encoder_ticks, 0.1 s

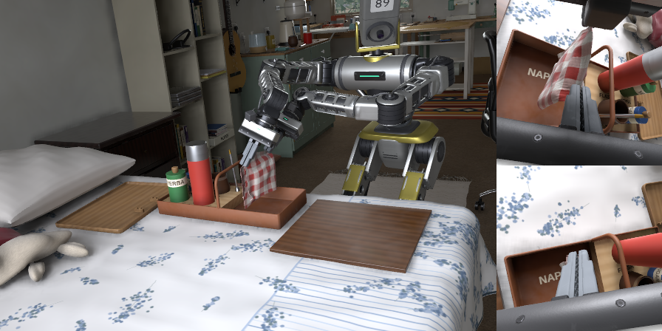R joints 101 10 -111 56 76 -74 -146, 664 -139 196, 47 -30 -83, 16 -89 42, 2. L joints 78 -5 -82 84 28 -80 -77, 529 -152 199, 75 -21 -63, 7 -92 39, 2. Torso joints 230. Base. Camera 1733 805 641, -72 -63 -30, -63 77 -11
3199,2159,783,2681,2913,1206,390,2,2931,1989,1112,2998,2368,1133,1170,2,230,0,0,2048

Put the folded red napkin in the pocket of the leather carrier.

3192,2183,754,2689,2882,1220,376,0,2911,1927,1107,2909,2329,1196,1200,0,231,0,0,2048
